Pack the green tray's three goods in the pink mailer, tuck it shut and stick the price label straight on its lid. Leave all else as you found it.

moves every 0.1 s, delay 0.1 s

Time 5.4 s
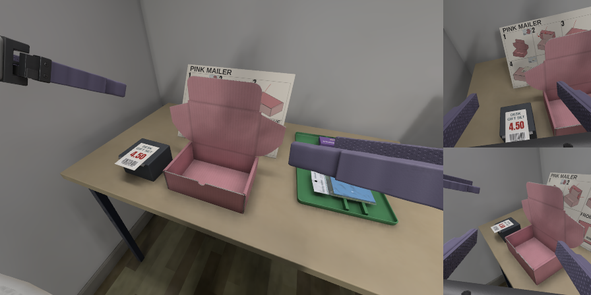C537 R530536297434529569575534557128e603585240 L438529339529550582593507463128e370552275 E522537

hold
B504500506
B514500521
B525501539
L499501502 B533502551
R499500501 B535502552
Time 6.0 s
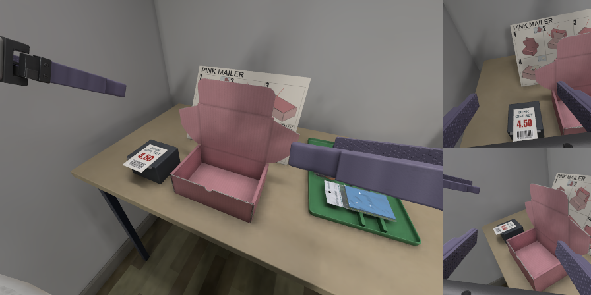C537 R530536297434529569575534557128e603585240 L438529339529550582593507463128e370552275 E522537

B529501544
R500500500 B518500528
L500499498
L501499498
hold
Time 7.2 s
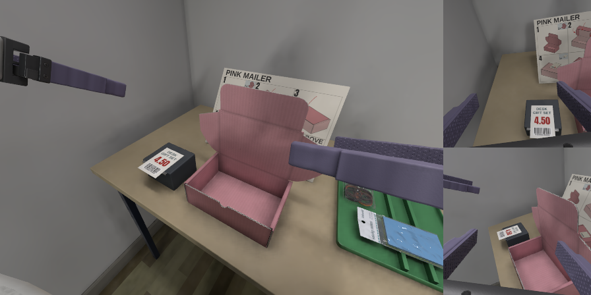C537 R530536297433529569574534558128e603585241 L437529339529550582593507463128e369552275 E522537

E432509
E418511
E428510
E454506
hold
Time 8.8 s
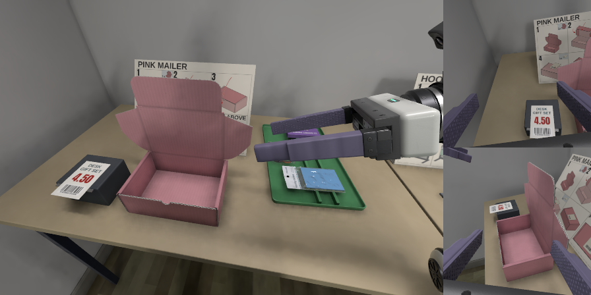C540 R520549312414542528541524588112e600588270 L400528308495550587600507501128e362551223 E500540

R540531518502493488500e516494490
R539530518502492489500e524487488
R539531518502492489500e530480486
R540531518503492488500e525479489
R540530518503492488500e520479493
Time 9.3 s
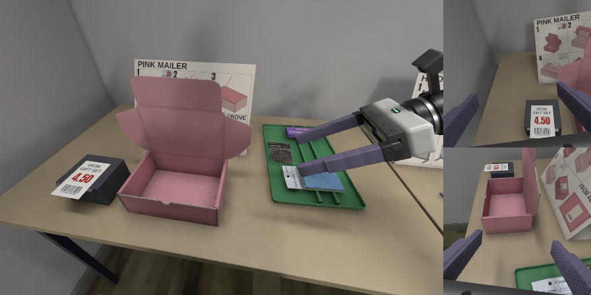C540 R544568323422560517529512595112e614581262 L400528308495550587600507501128e362551223 E500540

R540530518503492489500e518479495
R541531518503492489500e516478497
R541530518503492489500e510480502
R540530519503492489500e507481505
R538528518503492490500e503485507
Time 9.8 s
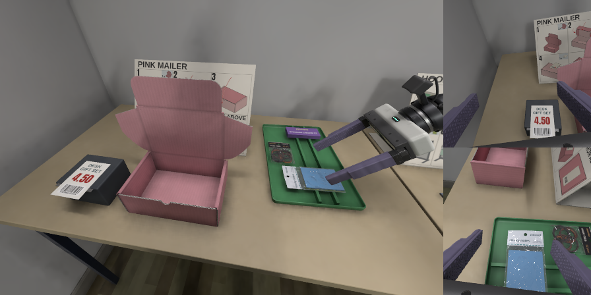C540 R566585333433574508514502599112e620570262 L400528308495550587600507501128e362551223 E500540

R524517510502495493500
R507506503
hold
hold
R497512501
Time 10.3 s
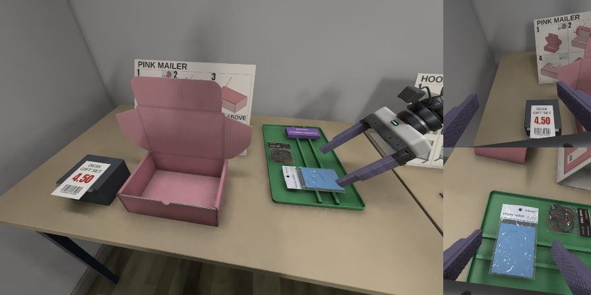C540 R572589335437578506510500600112e621568263 L400528308495550587600507501128e362551223 E500540

R495523502
R495525502
R496521501
R496518500
R496514500
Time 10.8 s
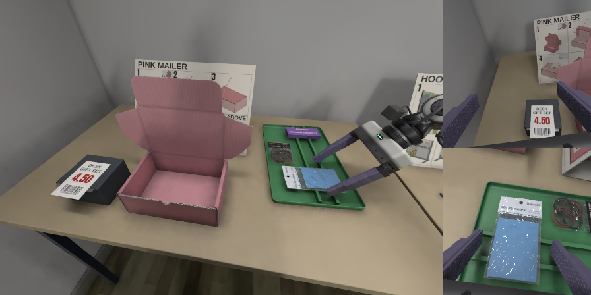C540 R570601336438578506510500599112e620573261 L400528308495550587600507501128e362551223 E500540

R498508500
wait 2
R500500500500500500460
R500500500500500500460
R500500500500500500460
hold
R500500500500500500460
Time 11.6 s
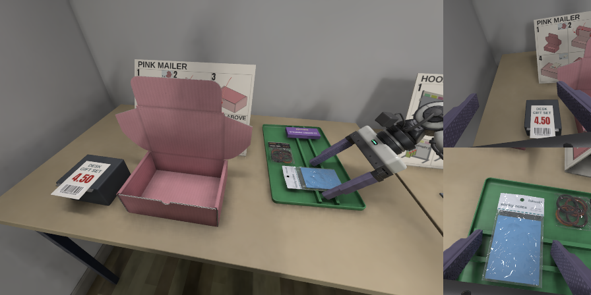C540 R569603336438578506510500599108e620574261 L400528308495550587600507501128e362551223 E500540

R500500500500500500460
R500500500500500500490
R500500500500500500490
R500500500500500500490
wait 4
R499486500
R496472499
R486471494
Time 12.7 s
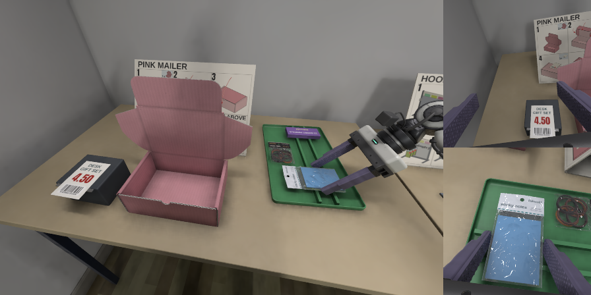C540 R569599336438578506510500599085e620572262 L400528308495550587600507501128e362551223 E500540

R474478489500501500500
R464484484
R459487482500502501500
R456489481
R455489481500501501500
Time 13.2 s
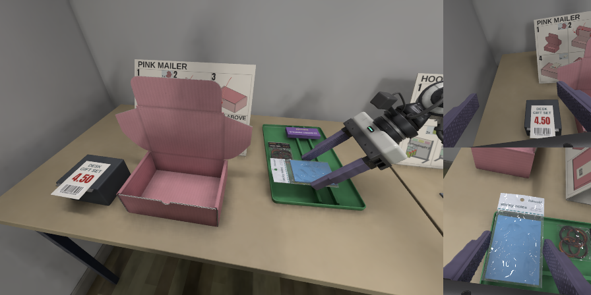C540 R552589329438578508513500599085e619572263 L400528308495550587600507502128e362551223 E500540

R455489481500501501500e489507511
R456489481499501501500e486507514
R456490483499502501500
R455491486
R455493489500502501500
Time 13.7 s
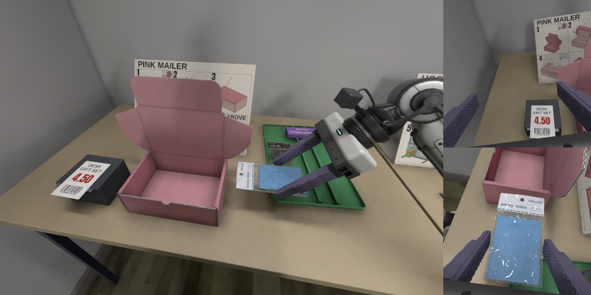C540 R530584319438578510516500599085e613574269 L400528308495550587600507502128e362551223 E500540

R455494493500502500500
R454495498500503500500
R454497503500503501500
R454499507501503501500
R454501511501504501500
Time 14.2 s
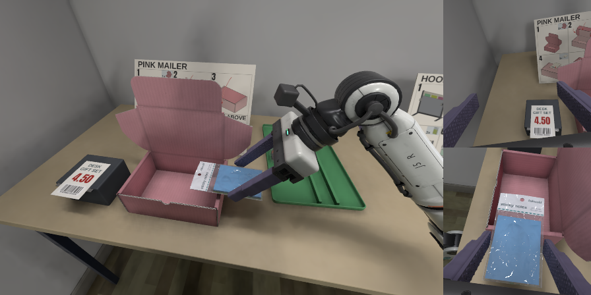C540 R504581317439578512520501598085e598575282 L400528308495550587600507502128e362551223 E500540

R453502514500505501500e460500519
R453503515500504500500e459500517
R454503516501504500500
R457503516501504501500
R474502510501503501500
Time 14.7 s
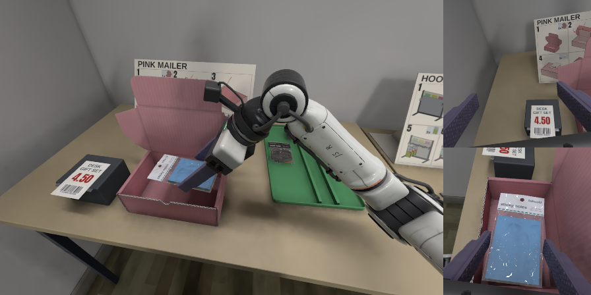C540 R476582325440578517528500596085e573572294 L400528308495550587600507502128e362551223 E500540

R492500504
hold
hold
hold
hold
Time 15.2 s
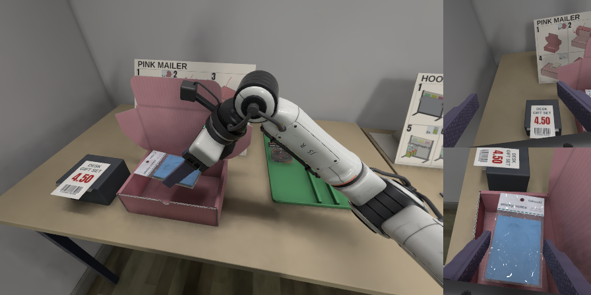C540 R472582326440578519530500595085e571572294 L400528308495550587600507501128e362551223 E500540

R500515500
R500530500
R501535500
R501533500
R500530500
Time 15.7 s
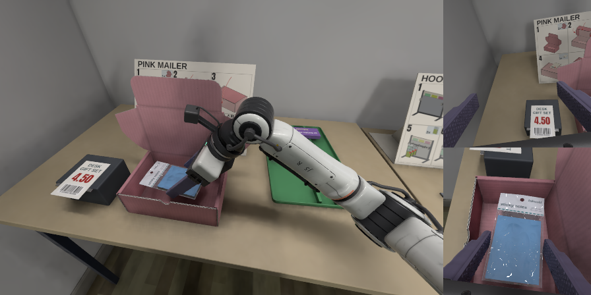C540 R472594326440578519530500596085e573578291 L400528308495550587600507501128e362551223 E500540

R500526500
R500520500
R500514500500500500511
R500508500
hold
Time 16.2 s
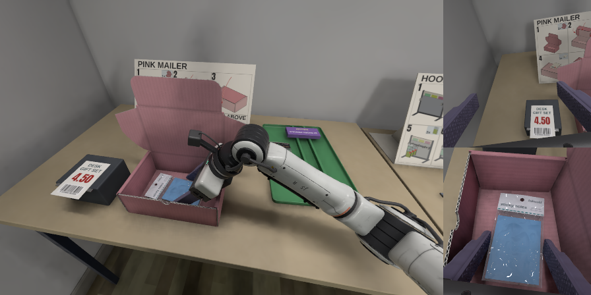C540 R472606326440578519530500596085e576584287 L400528308495550587600507501128e362551223 E500540

hold
hold
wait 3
R500484500
R500467500e493487510
R500454500e490480514
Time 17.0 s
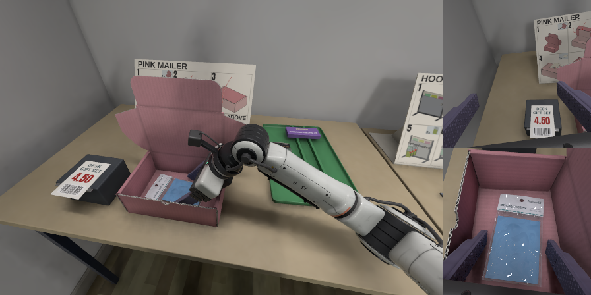C540 R472604327440578519530500595096e575583288 L400528308495550587600507501128e362551223 E500540

R502451499
R511458495
R522470489500499500532
R535482484
R544491481499498500500
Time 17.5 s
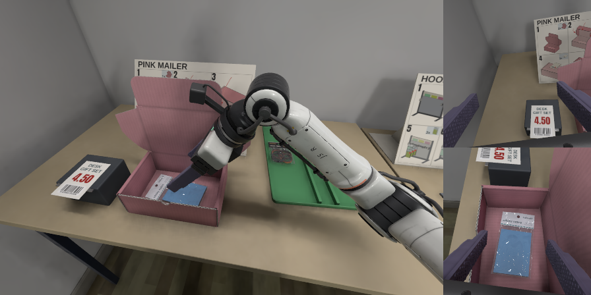C540 R477581324440578519529500596096e576573293 L400528308495550587600507501128e362551223 E500540

R548496480499498500500
R549497481500498500500e540507478
R547498484500498501500
R544500490499498500500
R542501499499498500500
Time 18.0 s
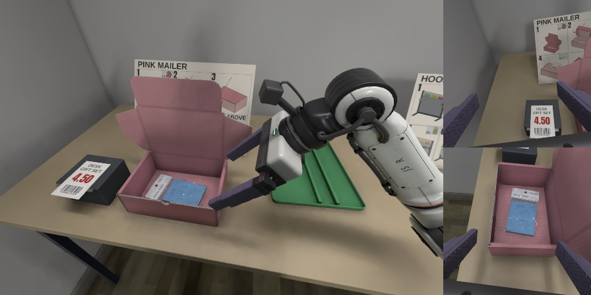C540 R502578314438577518527499596128e597575283 L400528308496550587600507501128e362551223 E500540

R539503506500497500500
R536505514500497500500
R533506522499497500500
R531508530499498501500
R528510536500498501500
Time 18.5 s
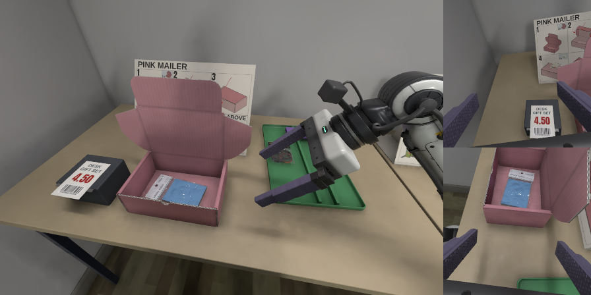C540 R523579319437576514522500598128e611575272 L400528308495550587600507501128e362551223 E500540

R526511541501497500500
R525512544501497500500
R525512546500498500500
R525511546500498500500
R524511546501498500500
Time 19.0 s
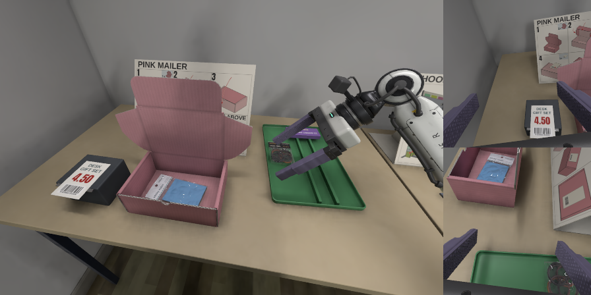C540 R538585342435575510516501599128e608572275 L400528308495550587600507501128e362551223 E500540

R524511546501498500500
R523511543501498500500
R520510539501498500500
R515508528
R507504514
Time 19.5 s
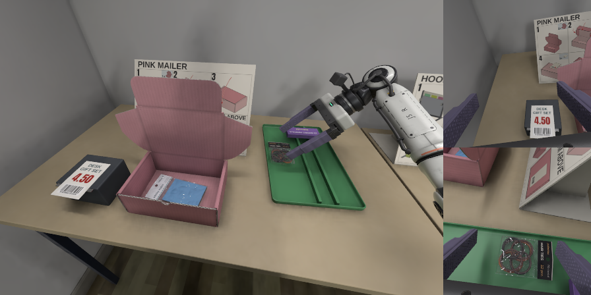C540 R551591365432573506510501599128e598562288 L400528308495550587600507502128e362551223 E500540

hold
hold
hold
R498512501
R495523502500499500500
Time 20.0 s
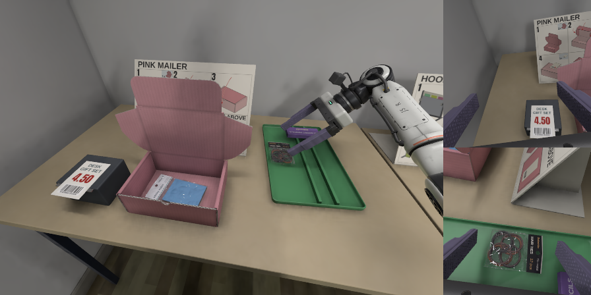C540 R552592368433574507511500599128e595560290 L400528308495550587600507501128e362551223 E500540

R495525502
R495520502
R496518501
R497515501
R498508500
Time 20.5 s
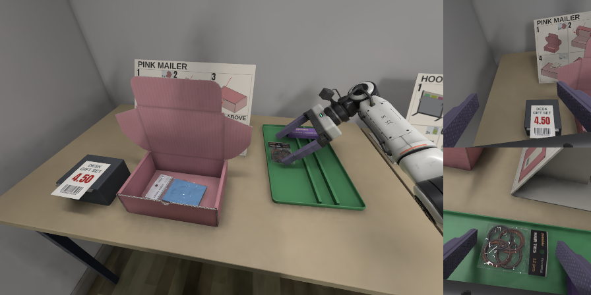C540 R550603369433574506510501600128e593564291 L400528308495550587600507501128e362551223 E500540

hold
R500500500
R501500500500500500460
R500500500500500500460
R500500500501500500460
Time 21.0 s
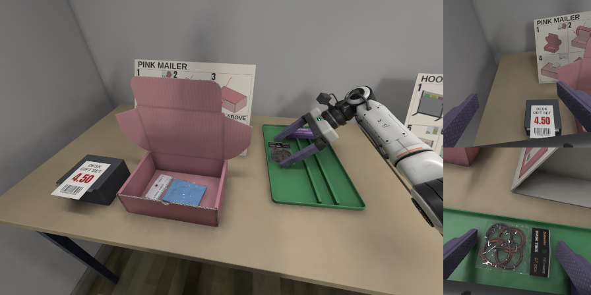C540 R550606369433574506510501600127e593565290 L400528308495550587600507501128e362551223 E500540

R500500500500500500460
R500500500500500500490
R500500500500500500490
R500500500500500500490
hold
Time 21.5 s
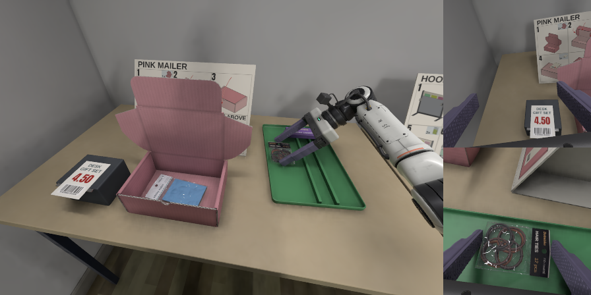C540 R550606369433574506510500600111e593565290 L400528308495550587600507501128e362551223 E500540

hold
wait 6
R500485499500501500500
R498471497500502500500e506497498
R493471489500506500500e513510489
R487480481500510500500e521520479
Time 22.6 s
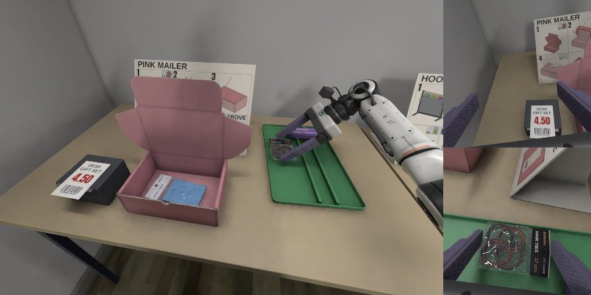C540 R549599369433574508512500599111e594564290 L400528308495550587600507501128e362551223 E500540

R483485474500513501500
R480488469500515501500
R478490467499516501500
R477489465499517501500
R477489464499517501500
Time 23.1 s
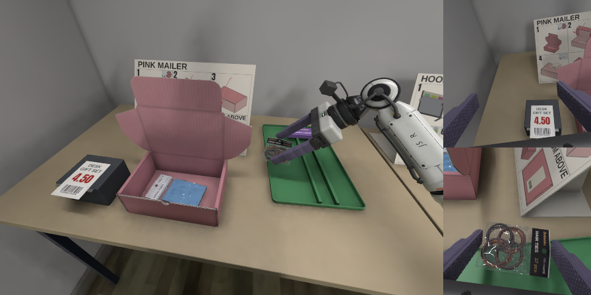C540 R540591355438574525537499593111e607575276 L400528308495550587600507501128e362551223 E500540

R477489463500517501500e509508484
R477489464500517501500e503507491
R477489464499518501500
R477490466499518501500
R476491469499518500500
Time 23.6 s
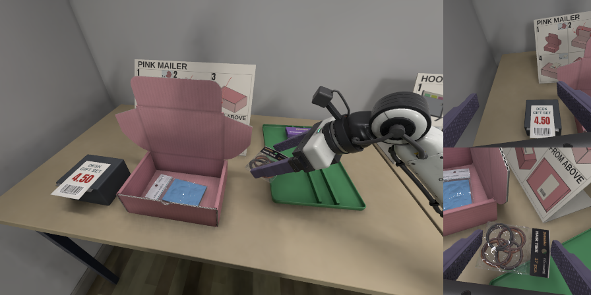C540 R526584333451574547569500572111e610579270 L400528308495550587600507501128e362551223 E500540

R473492474499517500500
R470493481499517500500e463492536
R467495488499517500500e459481540
R464497494499517500500e455475540
R461499500499517501500e451469537
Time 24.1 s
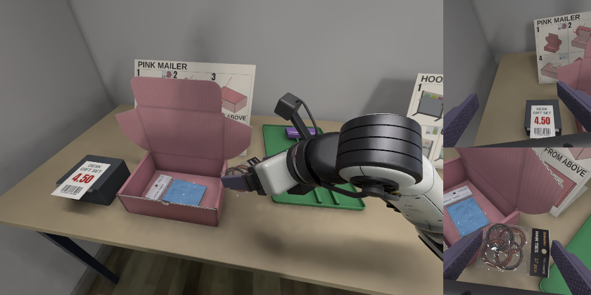C540 R512581322468574559587500549111e594575285 L400528308495550587600507502128e362551223 E500540

R458500506500517501500e449463532
R455502511500516500500e446461525
R454503514500516500500e445460518
R453503516500516501500e445460511
R453503517499516502500e446461504
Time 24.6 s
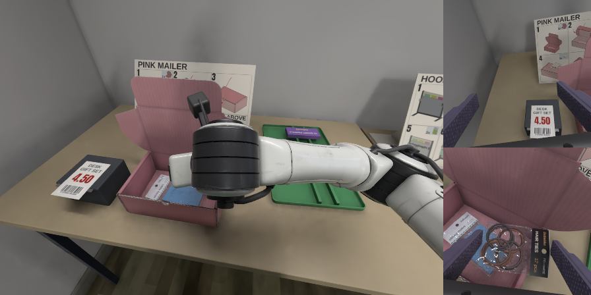C540 R489581326489574566598499518111e565555301 L400528308495550587600507502128e362551223 E500540

R465502512499511502500e459472499
R484501505500504501500e484487499
hold
hold
R499503499
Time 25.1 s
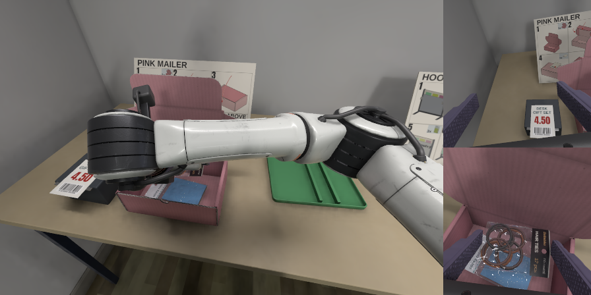C540 R475580332500574568600500501111e547541301 L400527308495550587600507501128e362550223 E500540

R499519499e502496501
R500535500e503492501
R501539500e503499501
R501536499
R500528500
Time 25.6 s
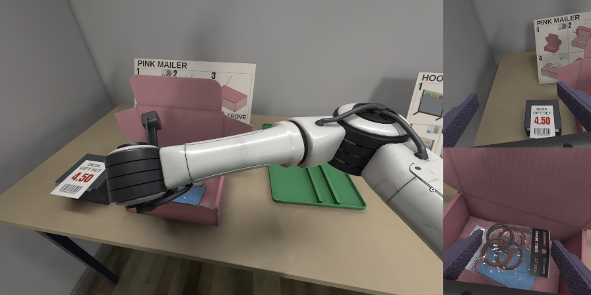C540 R474593332500573568600500501111e548540301 L400527308495550587600507501128e362550223 E500540

R500519500500500501511
R500510499
R500503500
hold
hold
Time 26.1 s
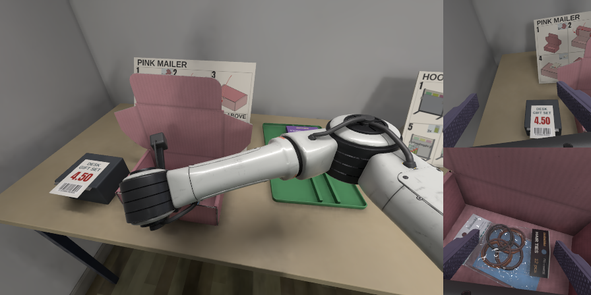C540 R474601331499574568600501501122e548545301 L400527308495550587600507501128e362550223 E500540

hold
R500484500
R500467500
R502456500
R506454499e504467499
R519463496e516466499
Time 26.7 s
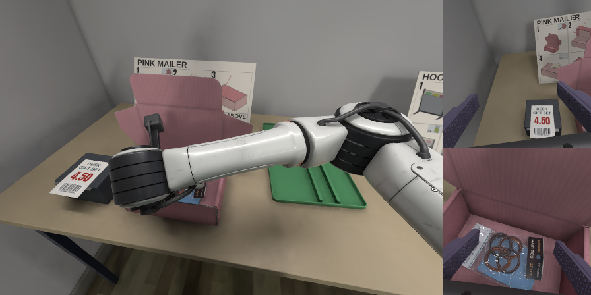C540 R475589331499574568600501501122e549539302 L400527308495550587600507501128e362550223 E500540

R532477493500501500506e529473499
R544488492e541484499
R551494491e547484495
R554497490500501499500e550482491
R554497490e550488488
